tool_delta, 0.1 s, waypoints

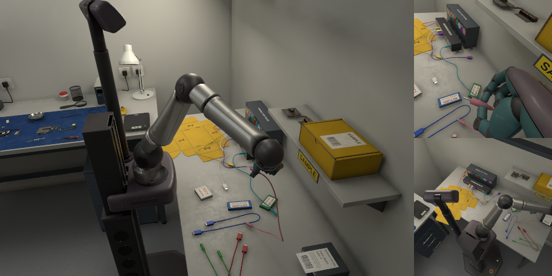R 142 649 810, -31 92 25, 63 0 78, 0, tips 18 35 106, 19 55 108, 7 45 62, -10 43 56, -22 42 51. Base. Camera 1819, -2 53 85, 100 4 0

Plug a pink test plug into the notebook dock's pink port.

R529511455494502514501t502506497i500494497m500499501r500500500l500500500 B500501500
